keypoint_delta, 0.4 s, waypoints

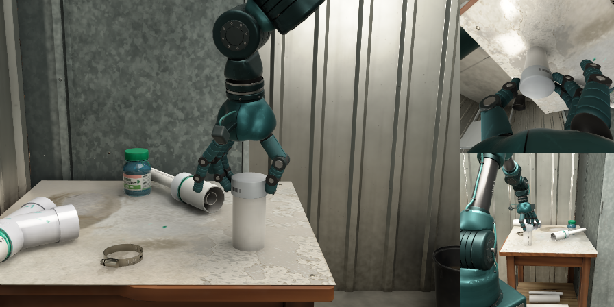R 33 252 878, 6 98 16, -92 -1 39, 53, tips 0 -38 144, 35 78 145, 12 33 146, -12 34 146, -35 84 143. Camera 366, 0 23 97, 100 -1 0

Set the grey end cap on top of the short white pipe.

R500505500486499505513499494t500519496i500500500m500484497r500484497l500504498
